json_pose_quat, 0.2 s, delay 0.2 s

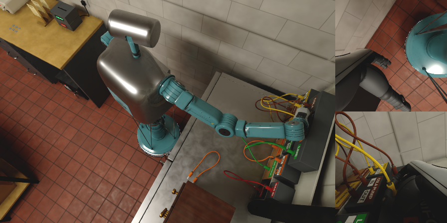R 377 -762 1331, 37 -39 -84, 91 32 25, 2, tips 21 35 105, 18 59 108, 6 45 62. L 93 232 657, -75 -4 -66, -65 -15 75, 96, tips 15 12 123, 21 -106 124, 4 -106 125. Base. Camera -298 -561 2282, 25 30 -92, 70 -71 -5
{"right": {"position": [0.377, -0.762, 1.331], "rotation": [0.276, 0.581, 0.765, -0.043], "gripper": 0.002, "thumb": [0.021, 0.035, 0.105], "index": [0.018, 0.059, 0.108], "middle": [0.006, 0.045, 0.062]}, "left": {"position": [0.093, 0.232, 0.657], "rotation": [0.283, 0.698, -0.585, -0.301], "gripper": 0.096, "thumb": [0.015, 0.012, 0.123], "index": [0.021, -0.106, 0.124], "middle": [0.004, -0.106, 0.125]}, "base": [0.000, 0.000, 0.000]}

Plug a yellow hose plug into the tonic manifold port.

{"right": {"position": [0.377, -0.775, 1.330], "rotation": [0.275, 0.584, 0.763, -0.043], "gripper": 0.000, "thumb": [0.021, 0.058, 0.091], "index": [0.024, 0.035, 0.092]}, "left": {"position": [0.093, 0.230, 0.657], "rotation": [0.282, 0.698, -0.585, -0.302]}}
